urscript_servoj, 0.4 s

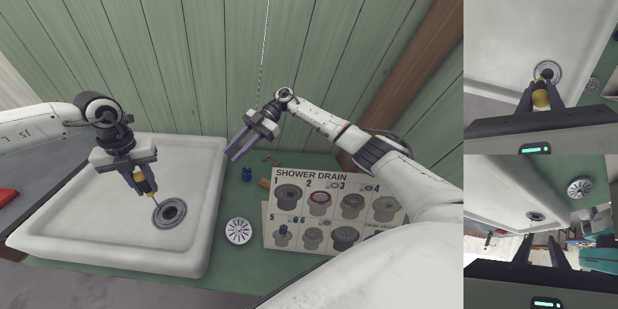R joints 60 49 -50 72 -57 91 98, 500 -194 271, -14 83 -55, -98 -19 -3, 40. L joints 98 21 -99 82 -82 85 55, 508 83 227, 0 0 -100, -10 -100 0, 29. Torso joints 386. Base. Head -25 42. Camera 146 -35 622, 68 -31 -67, -42 -91 0
servoj([1.0484, 0.8528, -0.8755, 1.2578, -0.9940, 1.5838, 1.7129]) # right
rq_move(176) # right
servoj([1.7139, 0.3653, -1.7312, 1.4397, -1.4241, 1.4815, 0.9599]) # left
rq_move(197) # left
set_torso([0.386])
set_base([0.000, 0.000, 0.0000])
set_head([-0.4285, 0.7337])

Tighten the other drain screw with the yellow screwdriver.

servoj([1.0480, 0.8535, -0.8753, 1.2587, -0.9938, 1.5836, 1.7128]) # right
servoj([1.7488, 0.3565, -1.7848, 1.4365, -1.3855, 1.4456, 1.7734]) # left
rq_move(255) # left
set_base([0.000, 0.000, -0.0005])
set_head([-0.4256, 0.7328])
